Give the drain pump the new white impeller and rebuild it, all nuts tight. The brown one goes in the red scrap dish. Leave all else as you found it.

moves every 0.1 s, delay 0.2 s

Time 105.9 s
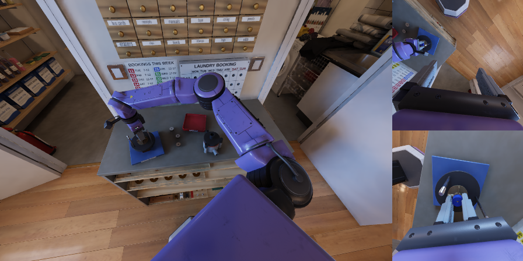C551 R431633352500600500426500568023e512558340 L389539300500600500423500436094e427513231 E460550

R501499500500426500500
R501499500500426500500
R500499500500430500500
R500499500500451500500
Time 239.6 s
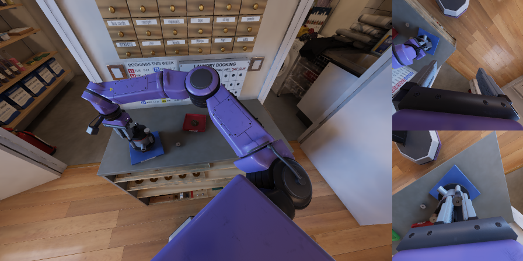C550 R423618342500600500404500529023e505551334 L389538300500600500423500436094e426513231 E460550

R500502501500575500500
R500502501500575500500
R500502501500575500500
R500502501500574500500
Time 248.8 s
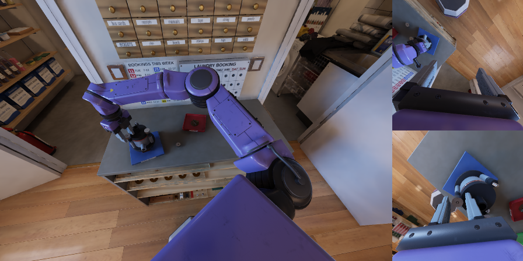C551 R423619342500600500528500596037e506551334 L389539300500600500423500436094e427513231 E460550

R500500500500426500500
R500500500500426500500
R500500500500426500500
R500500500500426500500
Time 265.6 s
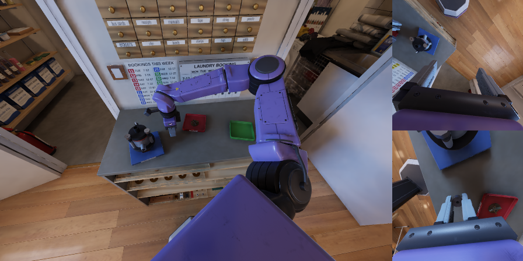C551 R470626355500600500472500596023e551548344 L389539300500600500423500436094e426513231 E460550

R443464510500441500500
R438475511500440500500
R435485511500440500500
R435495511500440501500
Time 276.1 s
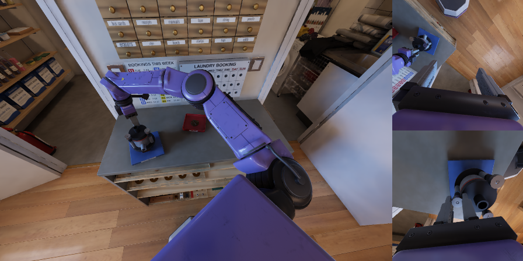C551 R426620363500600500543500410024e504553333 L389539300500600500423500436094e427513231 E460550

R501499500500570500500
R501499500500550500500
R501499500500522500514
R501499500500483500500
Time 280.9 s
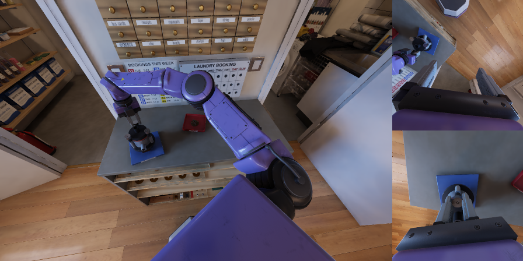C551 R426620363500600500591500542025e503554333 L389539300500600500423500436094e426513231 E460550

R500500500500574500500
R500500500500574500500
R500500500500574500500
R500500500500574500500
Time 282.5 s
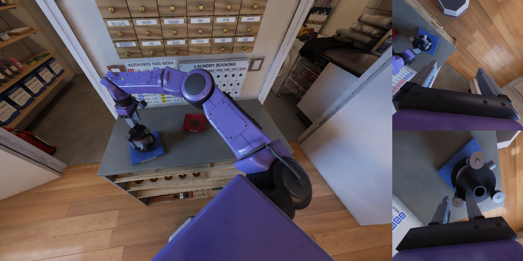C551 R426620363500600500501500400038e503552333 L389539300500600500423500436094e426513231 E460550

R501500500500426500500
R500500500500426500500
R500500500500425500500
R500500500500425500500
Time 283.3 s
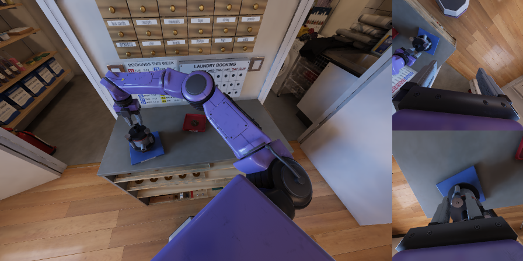C551 R426620363500600500597500523038e503554334 L389539300500600500423500436094e427513231 E460550

R500500500500426500500
R500500500500426500500
R500500500500426500500
R500500500500426500500
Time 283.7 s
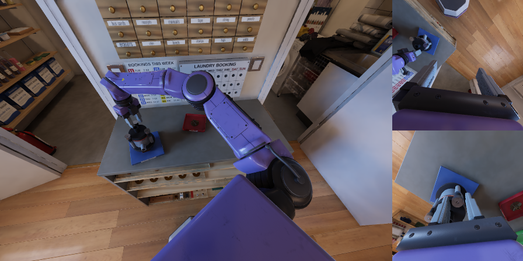C551 R426620363500600500543500590038e504554334 L389539300500600500423500436094e426513231 E460550

R500500500500426500500
R500500500500426500500
R500500500500426500500
R500500500500426500500
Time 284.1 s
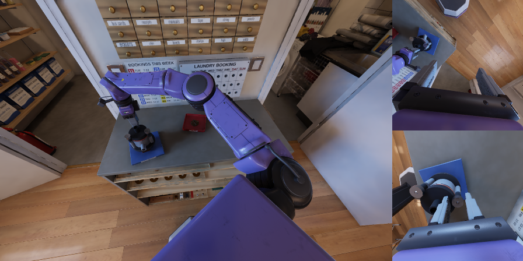C551 R426620363500600500457500590038e504555334 L389539300500600500423500436094e427513231 E460550

R500500500500426500500
R501500500500426500500
R501500500500426500500
R500499500500430500500e499497499
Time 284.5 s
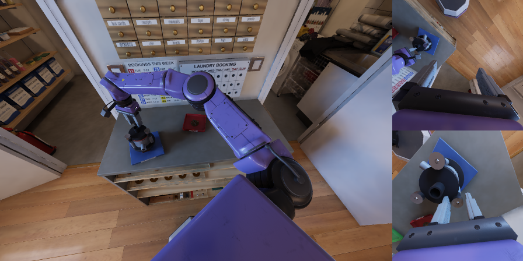C551 R426620363500600501403500523038e504555334 L389539300500600500423500436094e427513231 E460550

R500499500500451500500
R500499500500475500500
hold
hold
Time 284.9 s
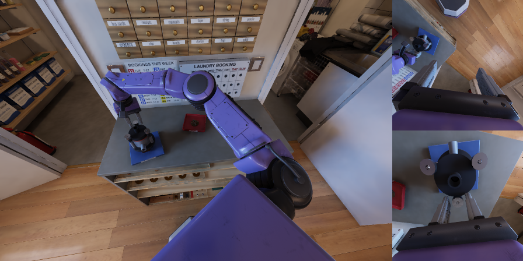C551 R426620363500600500413500451038e504554334 L389539300500600500423500436094e427513231 E460550

R500500500
R500500500500504500462
R499500499500524500500
R500500500500548499500
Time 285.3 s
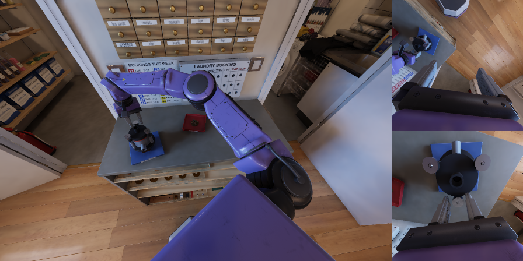C551 R426620363500600500414500449037e504554334 L389539300500600500423500436094e427513231 E460550

R500500500500567500500
R500500500500573500500
R500500500500574500500
R500500500500574500500
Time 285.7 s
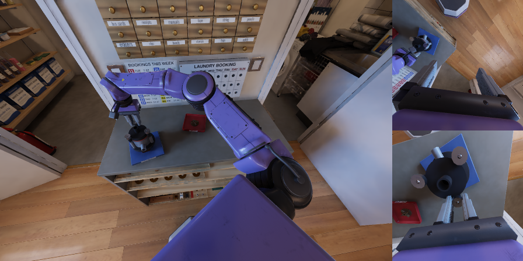C551 R426620363500600500400500502024e504555334 L389539300500600500423500436094e426513231 E460550

R500500500500574500500
R500500500500574500500
R500500500500574500500
R500500500500575500500
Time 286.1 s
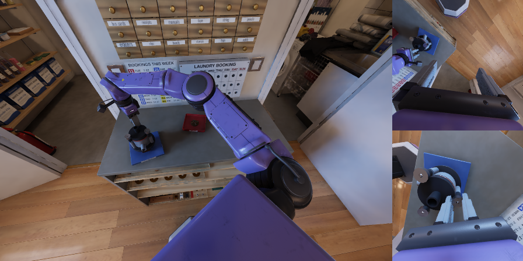C551 R426620363500600500439500579024e504555334 L389539300500600500423500436094e427513231 E460550

R500500500500575500500
R500500500500575500500e499498498
R500500500500575500500
R500500499500575500500
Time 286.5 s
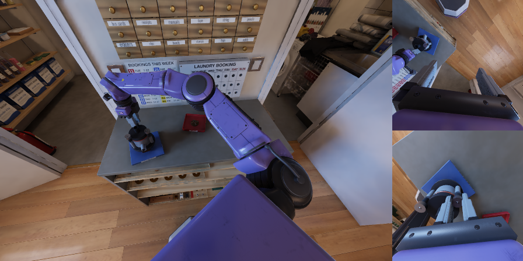C551 R426620363500600500523500597024e504555334 L389539300500600500423500436094e427513231 E460550

R500501499500575500500
R500501499500575500500
R500501499500575500500
R500500500500575500500
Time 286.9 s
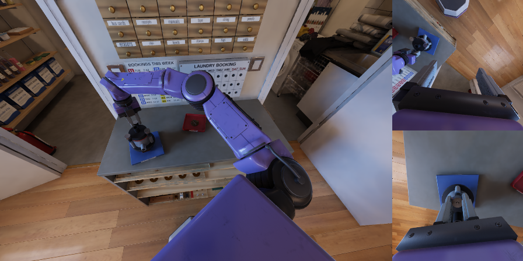C551 R426620363500600500590500544025e503554333 L389539300500600500423500436094e426513231 E460550

R500500500500575500500
R500500501500575500500e499496498
R500500500500576500500
R500500500500576500500
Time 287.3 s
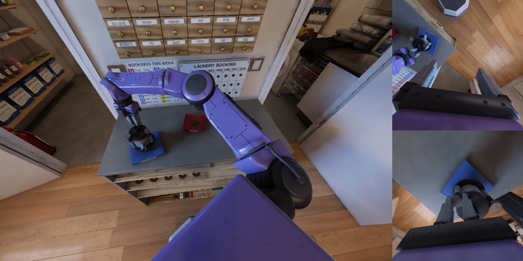C551 R426620363500600500591500458024e504554334 L389539300500600500423500436094e427513231 E460550

R500500500500576500500
R500500500500571500500
R501500500500551500500
hold
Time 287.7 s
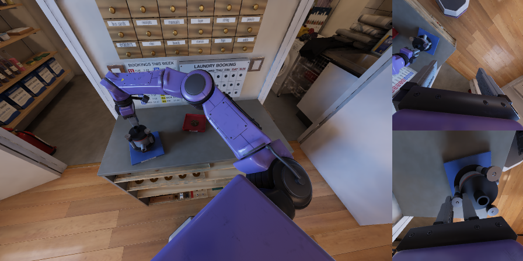C551 R426620363500600500524500403025e503553333 L389539300500600500423500436094e427513231 E460550

hold
hold
hold
R500500500500511500500
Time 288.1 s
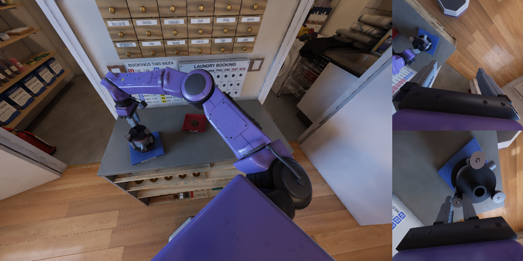C551 R426620363500600500491500400024e503553333 L389539300500600500423500436094e427513231 E460550

R500500500500520500500
R500500500500520500500
hold
hold
hold
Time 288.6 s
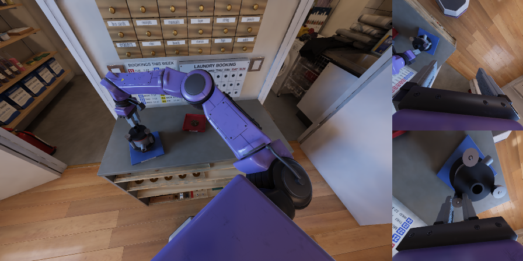C551 R426621363500600500474500403023e503553333 L389539300500600500423500436094e427513231 E460550

R500500500500500500515
hold
hold
hold
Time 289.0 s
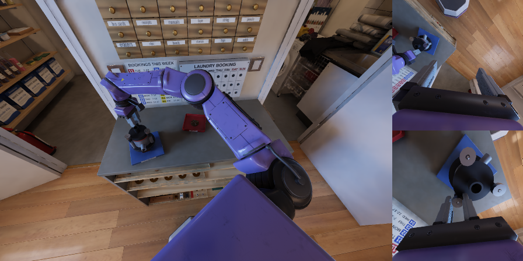C551 R426621363500600500472500404038e503553333 L389539300500600500423500436094e427513231 E460550

R500499499
R500493499
R500486500
R500475500
R500470500500496500500
R501472499500476500500
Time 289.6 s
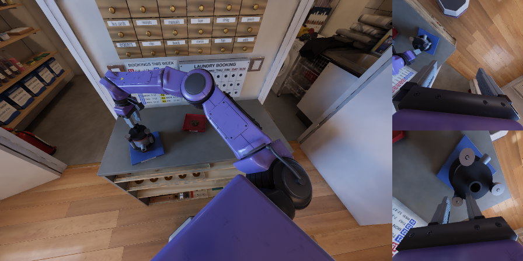C551 R426619363500600500472500404038e503552333 L389539300500600500423500436094e427513231 E460550

R503482498500452500500
R505489496500433500500
R508493495500427500500
R509494494500426500500
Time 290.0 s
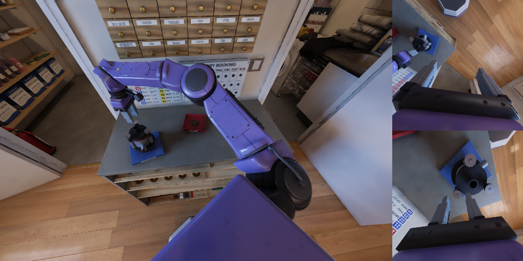C551 R426610363500600500495500400038e504548332 L389539300500600500423500436094e427513231 E460550

R510495492500426500500
R510497491500426500500
R511498491500426500500
R511498491500426500500
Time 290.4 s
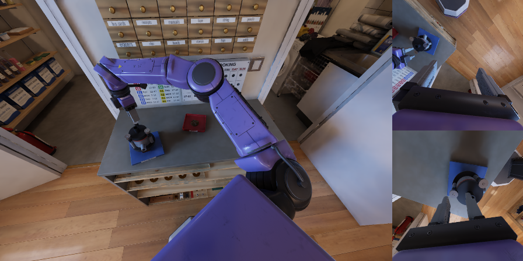C551 R429607361499600500574500433038e508546333 L389539300500600500423500436094e427513231 E460550

R512499492500426500500e513492503
R512500491500426500500
R512500491500426500500
R511500491500427500500
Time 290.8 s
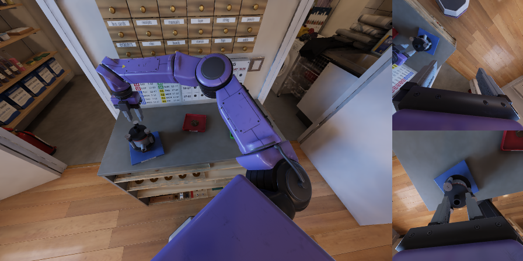C551 R433607358500600500599501516038e513544335 L389539300500600500423500436094e427513231 E460550

R511501492500427500500
R510502493500426500500
R509502493500426500500
R508502494500426500500
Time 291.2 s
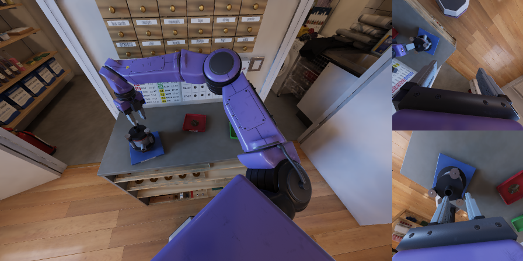C551 R436607355500600500550500586038e518542337 L389539300500600500423500436094e426513231 E460550

R508502494500426500500
R508502494500426500500
R507503494500426500500
R506504495500427500500
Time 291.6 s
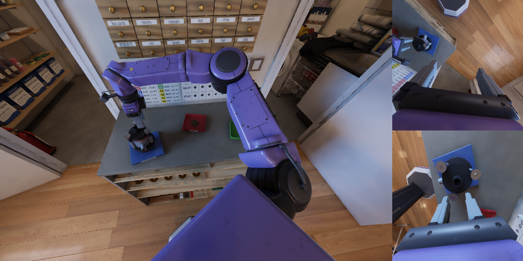C551 R440608353500600500464500593038e521541338 L389539300500600500423500436094e426513231 E460550

R505505496500426500500
R505505497500426500500
R504505497500426500500
R502504498500426500500
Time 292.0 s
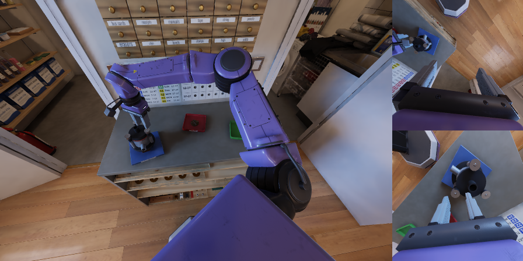C551 R442609351500600500405500531038e524542339 L389539300500600500423500436094e426513231 E460550

R501504499500430500500
R500503500500451500500
R500502500500475500500
hold
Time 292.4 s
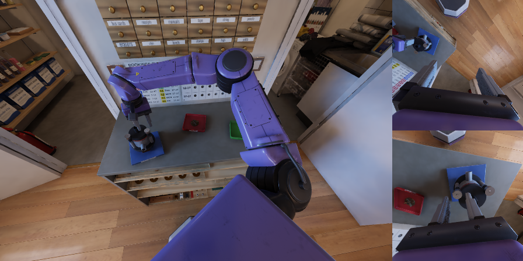C551 R443610350499600500416500446038e525543340 L389539300500600500423500436094e426513231 E460550

hold
hold
R501507500500499500500
R501515500500498500500
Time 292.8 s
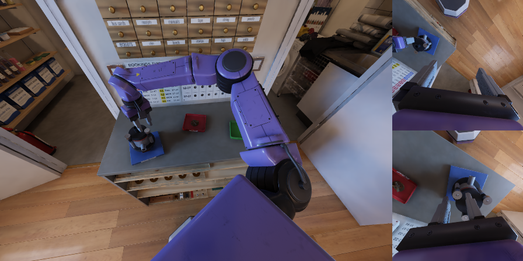C551 R443611350499600500430499429038e525543340 L389539300500600500423500436094e427513231 E460550

R501521500500497500500
R501520500500497500500
R500515500500497500500
R500511499
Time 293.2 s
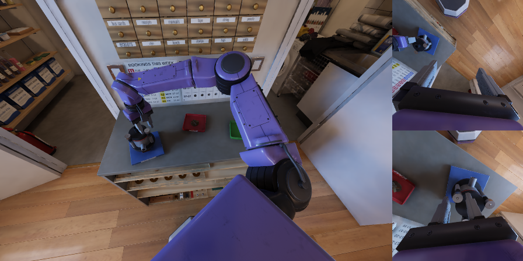C551 R443616350499600500432500427038e525545341 L389539300500600500423500436094e426513231 E460550

hold
R500502499501500500462
hold
hold
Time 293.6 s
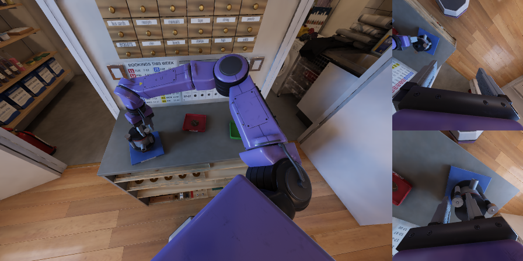C551 R443620350500600500433500425038e525547341 L389539300500600500423500436094e427513231 E460550

R500500500
R500500500500504500500
R500500500500525500500
R500500500500549500500
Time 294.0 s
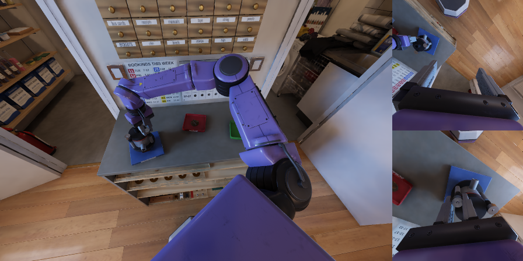C551 R443620350500600500433500426024e525546341 L389539300500600500423500436094e426513231 E460550

R500500500500567500500e498497498
R500500500500572500500
R500500500500573500500
R501500500500574500500
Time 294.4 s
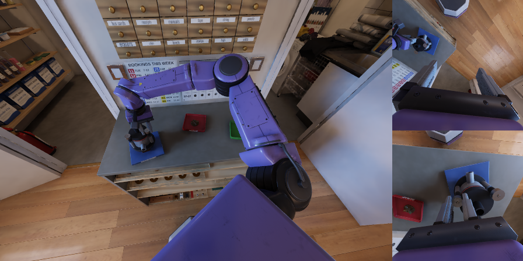C551 R443620350500600501404500473024e525546341 L389539300500600500423500436094e426513231 E460550

R501500500500574500500
R501500500500574500500
R501500500500574500500
R501500500500574500500
